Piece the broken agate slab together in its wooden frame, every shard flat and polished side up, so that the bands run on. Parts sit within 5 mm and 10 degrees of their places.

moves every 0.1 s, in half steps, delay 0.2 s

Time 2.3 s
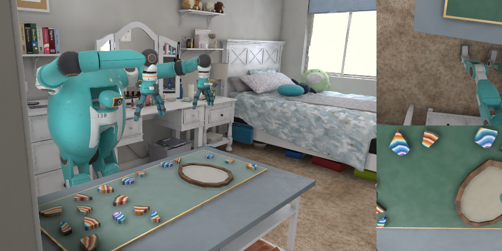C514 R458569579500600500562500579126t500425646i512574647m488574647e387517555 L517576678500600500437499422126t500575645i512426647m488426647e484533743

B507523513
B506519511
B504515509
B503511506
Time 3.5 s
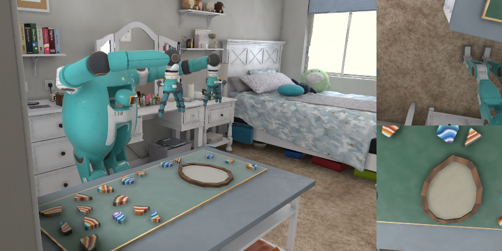C514 R477569595500600500557500582126t500425646i512574647m488574647e408517567 L530576698500600500443500418126t500575645i512426647m488426647e493533761

hold
R500508500 L500506500
R502524498502500502500e510522488 L502522500502500502500e508518498
R504542498502500504500e518542474 L502540498502500504500e514534498
R504556498502500504500e524560464 L502556498502500504500e518546502
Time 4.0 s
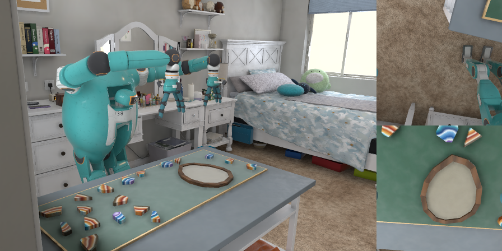C514 R477570595500600500557500583126t500425646i512574647m488574647e408517567 L530576698500600500443499418126t500575645i512426647m488426647e493533761

R502550500e518560464 L502550498e512542506
R498546500e514556470 L498546502e508538508
R498538502e512552476 L498538502e504534506
R498532502e512548480 L500534502e504530504
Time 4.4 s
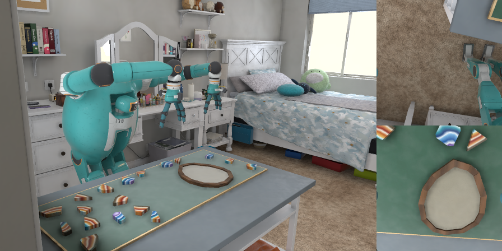C514 R478582595497600502556500583126t500425646i512574647m488574647e412529560 L530588697497600501443499418126t500575645i512426647m488426647e496542761

R500534502e512550482 L500536500e502532504
R498540500e512556482 L500540500e502536504
R500538500e510556486 L500538500e500536504
R500530500e508548488 L500532500500500498500e498530504
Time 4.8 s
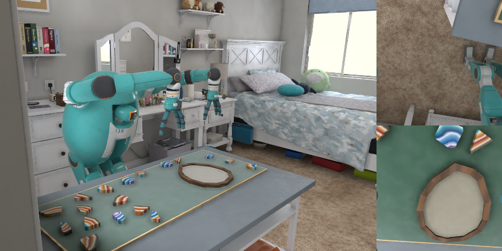C514 R478590595498600501556500583126t500425646i512574647m488574647e415540556 L530597698498600501443499418126t500575645i512426647m488426647e497549763

R500534502498500498500e508550490 L498536500e498528504
R498534502e508546492 L498534500e498526502
R500530500e506542492 L500530500498500500500e496524502
R500534500e508548492 L500534500e496528502
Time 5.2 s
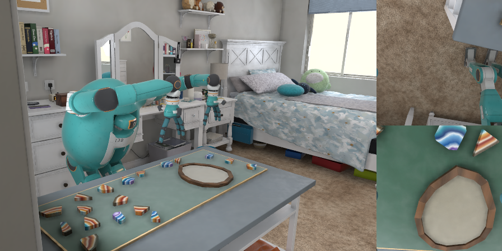C514 R478598595499600501556500583126t500425646i512574647m488574647e417552553 L530605698498600501443500418126t500575645i512426647m488426647e497556763

R500530500e508550494 L500532500e496526502
R500520500498500498500e506540496 L500522500500500498500e496520500
Re504524498 Le496512502
hold
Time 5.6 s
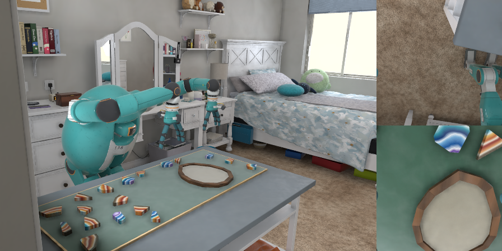C514 R478605595499600501556500583126t500425646i512574647m488574647e419561551 L530611698499600500443499418126t500575645i512426647m488426647e496561764

hold
L502502500500500500500
hold
Rt500501500i500499500m500499500 L500502500
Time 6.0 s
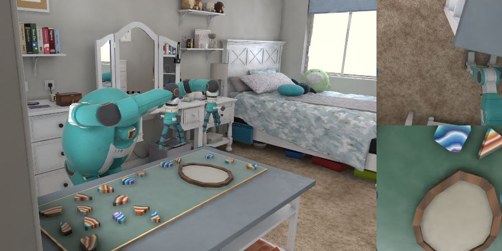C514 R477605595500600500557500583126t500425646i512574647m488574647e419564551 L530612698500600500443500418126t500575645i512426647m488426647e496562764

R494502492t500510500i500490500m500490500e490494494
R486502480500498500500t500512500i500488500m500488500e474480486
R474500464500496500500t500511499i500489499m500489499e456468478
R462502450502496500500t500508499i500490499m500490499e442474470
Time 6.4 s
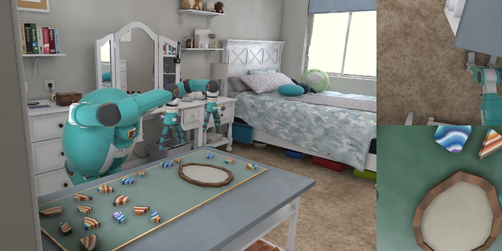C514 R477606595500600500556500583125t500428646i512570647m488570647e419564551 L530612698500600500443500418126t500575645i512426647m488426647e496562764

R454502438502494500500t500506500i500489500m500489500e436490466
R451500430500492500500t500506500i500488500m500488500
R449502426500492500500t500506500i500488500m500488500
R449500426500494500500t500507500i500488500m500488500
